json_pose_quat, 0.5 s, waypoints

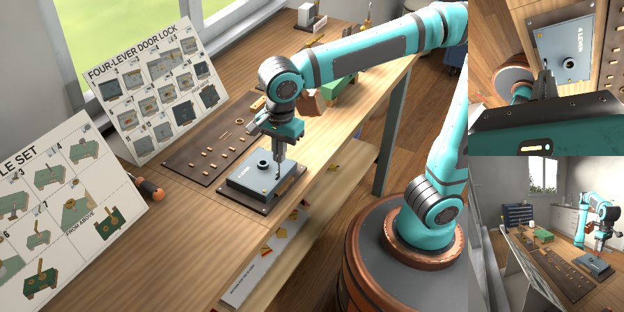R 307 454 964, 0 0 -100, 98 18 0, 4. Camera -285 1117 1737, 57 -50 -65, -69 -72 -5
{"arm": {"position": [0.307, 0.454, 0.964], "rotation": [0.001, -0.641, -0.767, 0.001], "gripper": 0.004}}

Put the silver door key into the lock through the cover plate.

{"arm": {"position": [0.307, 0.454, 0.941], "gripper": 0.000}}
